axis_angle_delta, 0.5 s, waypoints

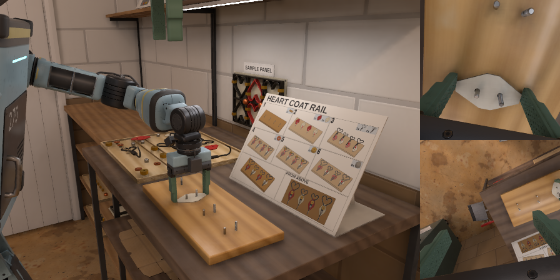R 380 -336 458, 0 0 -100, 0 100 0, 110. L 487 -18 34, 0 0 -100, 98 19 0, 85. Base. Camera 270 -900 457, 29 91 -29, 95 -30 -2

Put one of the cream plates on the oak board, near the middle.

right position: 0.0 0.1 0.0; rotation: -0.74 0.65 -0.20 0.3
left position: 0.2 0.7 -0.4; rotation: 0.63 0.78 0.01 0.2; gripper: 7.5
base: 0.0 0.0 0.0
